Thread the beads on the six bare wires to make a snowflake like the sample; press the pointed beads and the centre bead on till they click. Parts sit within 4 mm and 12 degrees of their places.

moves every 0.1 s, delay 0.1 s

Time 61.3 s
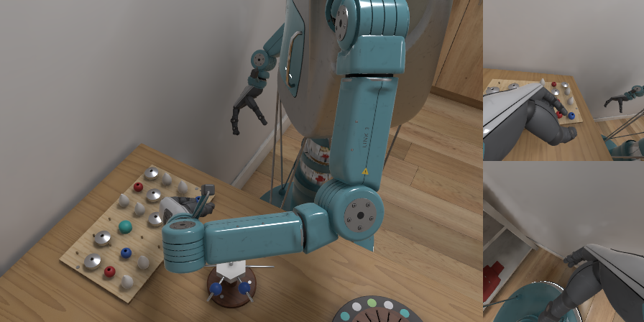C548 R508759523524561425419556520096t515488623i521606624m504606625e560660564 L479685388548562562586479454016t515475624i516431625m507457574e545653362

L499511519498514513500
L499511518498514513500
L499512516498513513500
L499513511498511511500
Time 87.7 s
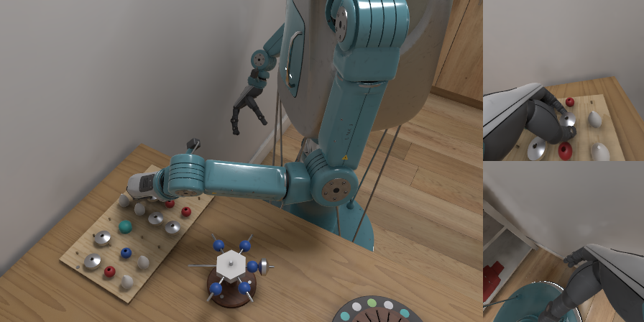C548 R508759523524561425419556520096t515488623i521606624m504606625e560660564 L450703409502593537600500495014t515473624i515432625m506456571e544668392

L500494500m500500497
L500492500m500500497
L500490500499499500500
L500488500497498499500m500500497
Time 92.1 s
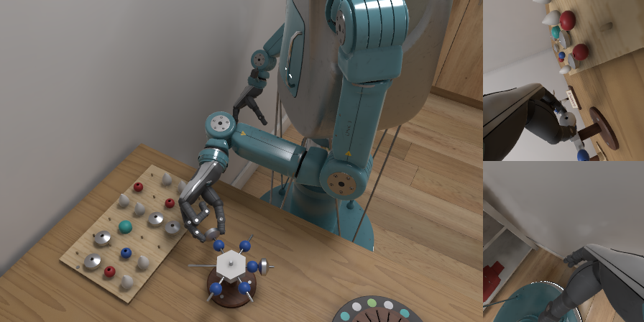C548 R508759523524561425419556520096t515488623i521606624m504606625e560660564 L485690374540537416589507546014t514472624i515432625m506455562e553670397

L506500489e512500505
L504500493
L501500498
hold
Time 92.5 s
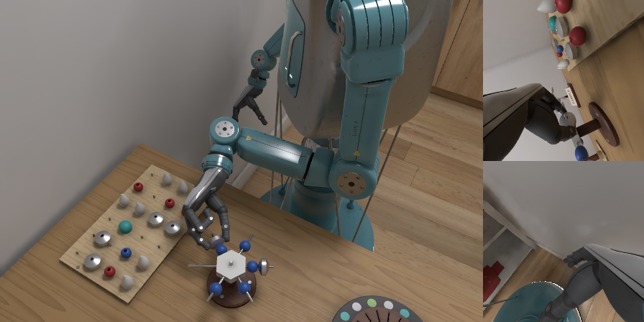C548 R508759523524561425419556520096t515488623i521606624m504606625e560660564 L487690370540537416589507546014t514473624i515432625m506455562e557670397

hold
hold
hold
hold
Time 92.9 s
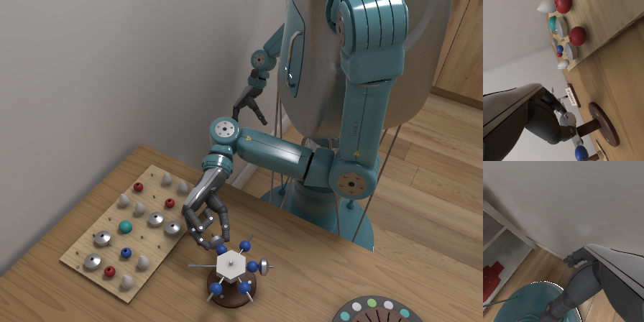C548 R508759523524561425419556520096t515488623i521606624m504606625e560660564 L487690370540537416589507546014t514473624i515432625m506455562e557670397

Lt500493498i501507498
L499499501t500499500i500501500
Lt500501500i500499500
L499499502t500501500i500498500
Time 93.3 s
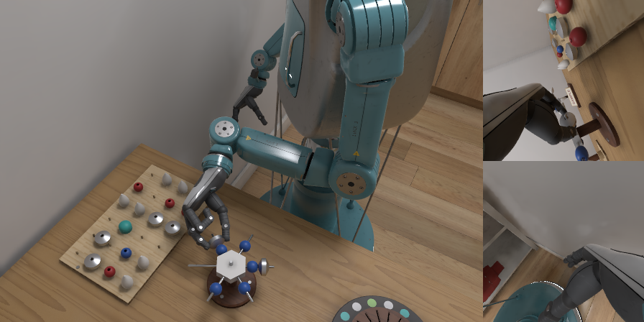C548 R508759523524561425419556520096t515488623i521606624m504606625e560660564 L487690370540537416589507546016t514474625i515432625m506455562e557670398

Lt500502500i500498500
L499499502t500502500i500497500
L498497505501500501500t500506500i500495500m500501503
L496495509502500502500i500497500m500501506
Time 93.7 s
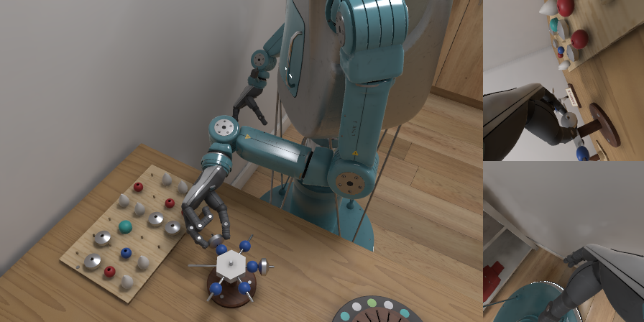C548 R508759523524561425419556520096t515488623i521606624m504606625e560660564 L486689372540538417589507546020t514477625i515428625m506455563e557670398

L494494509506499504500t501504500m500500507
L492493508510499506500m500500506
L490493508513499508500m500500506
L489495509514499509500
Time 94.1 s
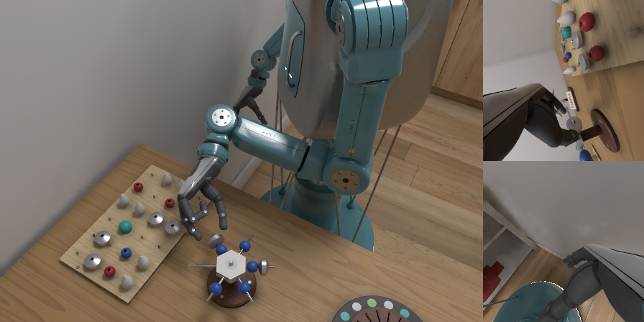C548 R508759523524561425419556520096t515488623i521606624m504606625e560660564 L483687376537552423588508548025t515480625i515426625m506456571e555670402

L489496509515499510500m500500503
L488496509516499510500
L488497509516499510500
L488498508515499510500
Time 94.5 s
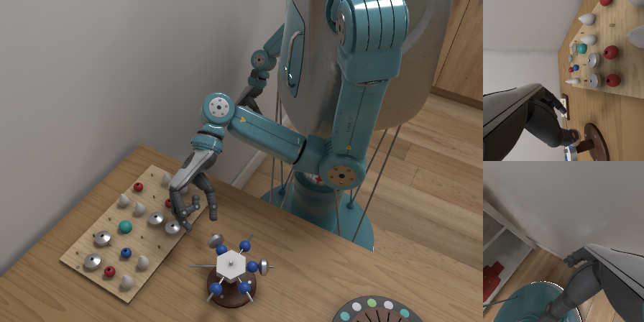C548 R508759523524561425419556520096t515488623i521606624m504606625e560660564 L478686380529573438585509551025t515481625i515426625m507456574e552671406

L488498508515498510500
L488498508515498510500m500500501e495500505
L489500508516499510500e496500497
L489500508516499510500e497500491
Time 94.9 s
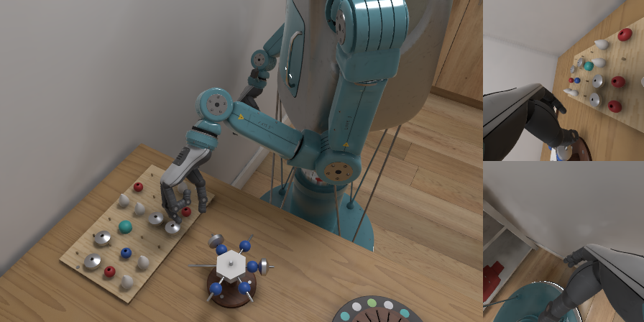C548 R508759523524561425419556520096t515488623i521606624m504606625e560660564 L473686384520587455583509555025t515481625i515426625m507456574e551671408

L488500507515499510500e497499488
L488501507515499510500e499499487
L489502507516499510500e501499487
L489503508516499510500e502498487
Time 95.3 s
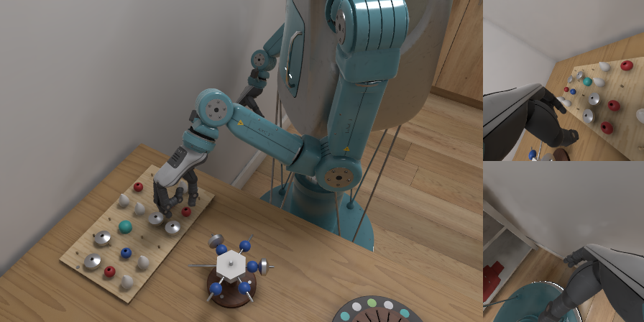C548 R508759523524561425419556520096t515488623i521606624m504606625e561660564 L467687389506598480581507558025t515481625i515426625m507456574e550671402

L489503507516499510500e504498487
L489504507516499510500e506498487
L489506506515498510500e507497486
L490508507515499509500e509497487
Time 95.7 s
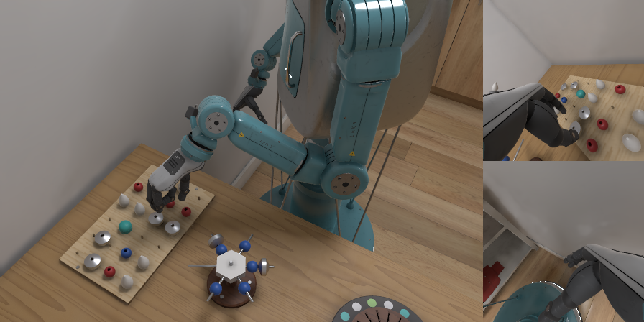C548 R508759523524561425419556520096t515488623i521606624m504606625e560660564 L462689393492600503579504562025t515481625i515426625m507456574e552670396

L491509506516499509500e512498493
L492510504515499509500e513500500
L495510503513499509500e514500503
L498510502510499507500e513500502
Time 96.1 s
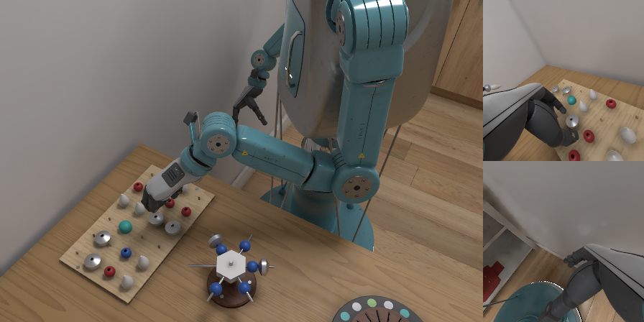C548 R508759523524561425419556520096t515488623i521606624m504606625e560660564 L458693396479595525578501563025t515481625i515426625m507456574e557669395

L499505500505499504500
hold
L500501500
hold
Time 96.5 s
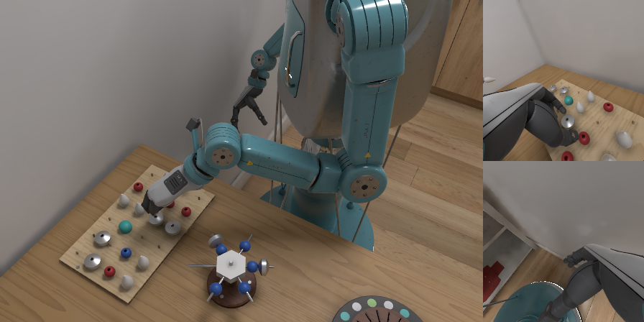C548 R508759523524561425419556520096t515488623i521606624m504606625e561660564 L457694396476593529577500564025t515481625i515426625m507456574e559669395

hold
L497502495
L493505491
L491509490
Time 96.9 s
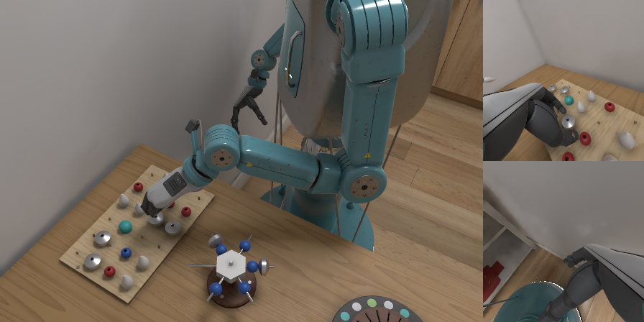C548 R508759523524561425419556520096t515488623i521606624m504606625e561660564 L457695395476593529577500564025t515481625i515426625m507456574e559669395

L492512492
L495514495
L498514498
L499512501
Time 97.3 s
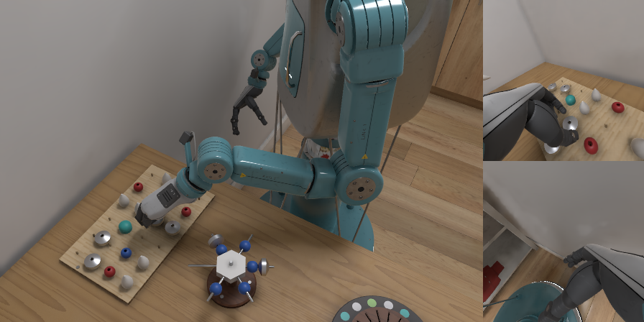C548 R508759523524561425419556520096t515488623i521606624m504606625e561660564 L454701392476593529577500564025t515481625i515426625m507456574e557669394

L499509501
L499506501
L500502500
hold
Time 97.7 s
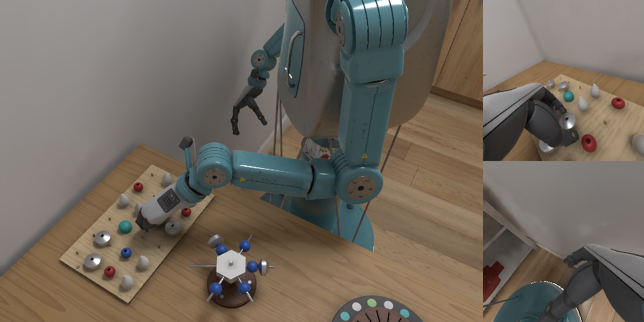C548 R508759523524561425419556520096t515488623i521606624m504606625e561660564 L453703392476593529577500564025t515481625i515426625m507456574e557669394

hold
L500500500t500497500i500503500
Lt500494500i500505500
hold
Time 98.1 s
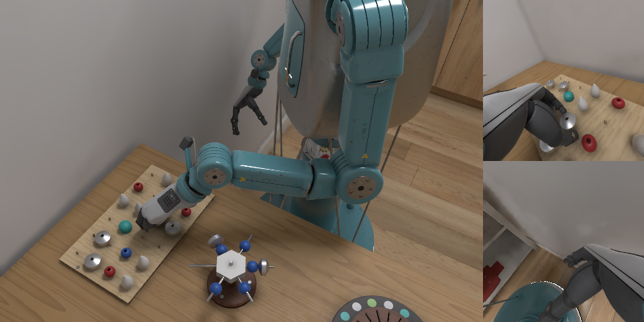C548 R508759523524561425419556520096t515488623i521606624m504606625e561660564 L453703392476593528577500564023t515479625i515427625m507456574e557669394

Lt500495500i500505500
Lt500495500i500505500
Lt500495500i500505500
Lt500497499i501503499m500500499
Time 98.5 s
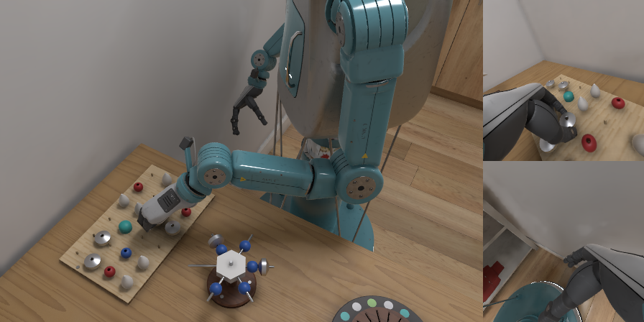C548 R508759523524561425419556520096t515488623i521606624m504606625e561660564 L453703392476593529577500564016t515475625i515432626m507456574e557669394

Lt500493498i501507498m500500497
Lt501488497i502511497
Lm500500497
Lt501488497i501512497m500500497
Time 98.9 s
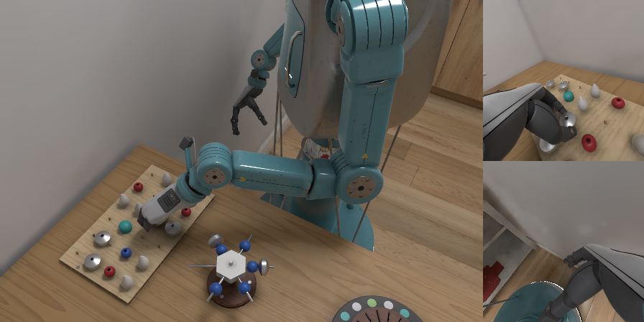C548 R508759523524561425419556520096t515488623i521606624m504606625e561660564 L453703392476593529577500564014t515473624i516433625m507456572e557669394

L500499500m500500497
L500497500m500500497
L500494500m500500497
L500492500
